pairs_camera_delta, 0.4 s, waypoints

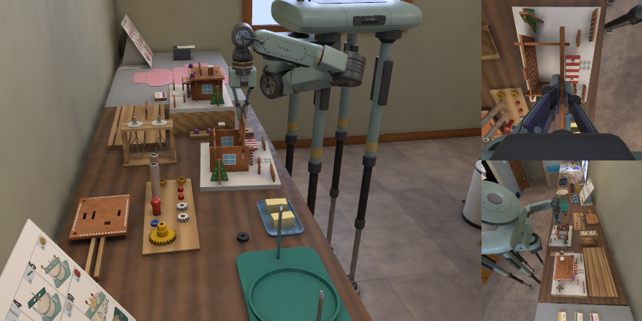R 4 -153 1396, -1 90 44, 100 -3 7, 5. Base. Camera 678, 1 -89 -45

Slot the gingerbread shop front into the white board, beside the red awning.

position x=-1 y=+34 z=+17 rotation rx=+0.0 ry=-0.1 rz=+0.1 grip=-5 | base forward=+0 left=+0 turn_left=+0.0
